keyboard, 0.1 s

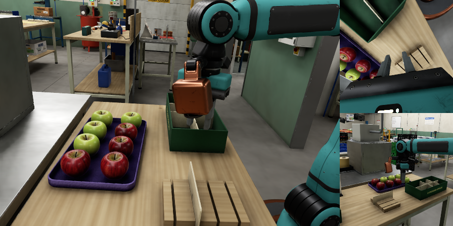R 88 245 544, 0 100 0, 90 0 -44, 32. Camera 1238, 3 39 92, 100 -8 0

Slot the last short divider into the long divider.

> a2 f1 s16 q4
